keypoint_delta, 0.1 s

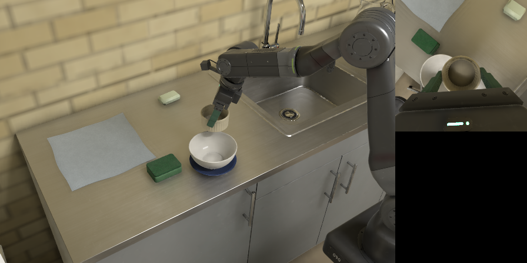R 48 777 1030, -33 94 8, 24 0 97, 88. Camera 1833, 0 64 77, 100 1 0

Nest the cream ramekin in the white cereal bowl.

R496506456507500503490500486
